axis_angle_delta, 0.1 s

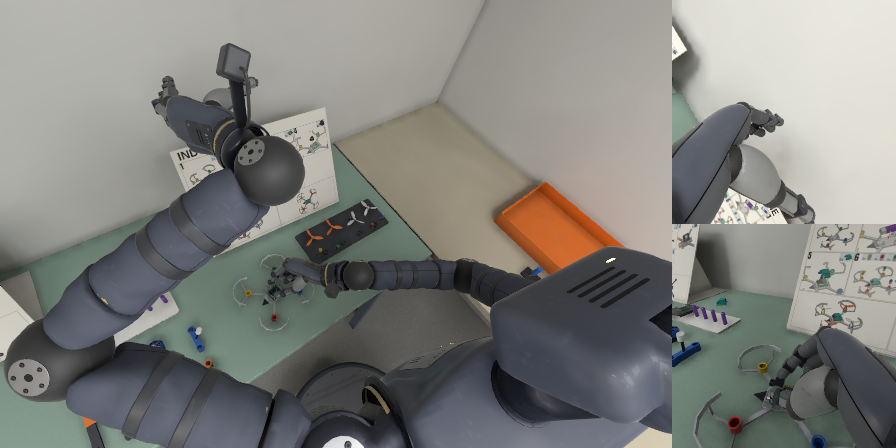R 419 184 41, -8 68 -73, 89 37 25, 2, tips 15 35 124, 16 60 125, 7 45 63, -10 42 56, -22 42 51. L 560 241 536, 90 -38 -20, -35 -92 18, 96, tips 15 12 123, 21 -106 124, 4 -106 125, -13 -107 122, -28 -104 102. Base. Camera 117 285 845, 45 -34 -83, -39 -91 16

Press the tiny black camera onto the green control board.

right position: 0.0 0.0 -0.5; rotation: -0.07 0.13 -0.99 0.2; gripper: 0.0; thumb: 0.1 0.9 -0.3; index: 0.1 -0.9 -0.3; middle: 0.0 0.0 0.0; ring: 0.0 -0.1 0.1; little: 0.0 0.0 0.0
left position: 0.0 0.0 0.0; rotation: -0.07 -1.00 0.00 0.1
base: 0.0 0.0 0.0
